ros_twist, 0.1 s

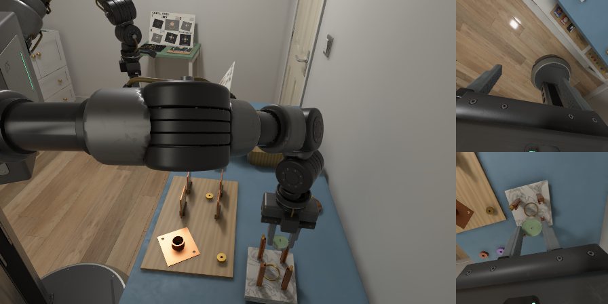R 614 -422 153, 0 0 -100, 86 -50 0, 36. L 413 365 232, 0 0 -100, 0 -100 0, 110. Base. Camera 307 -737 667, 36 74 -56, 92 -40 7

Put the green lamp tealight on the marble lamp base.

right_twist: {linear: {x: -0.016, y: 0.003, z: -0.051}, angular: {x: 0.00, y: -0.01, z: -0.05}}
right_gripper: {position: 0.028}
left_twist: {linear: {x: 0.000, y: 0.000, z: 0.000}, angular: {x: 0.00, y: 0.00, z: 0.00}}
left_gripper: {position: 0.110}
cmd_vel: {linear: {x: 0.000, y: 0.000}, angular: {z: 0.00}}
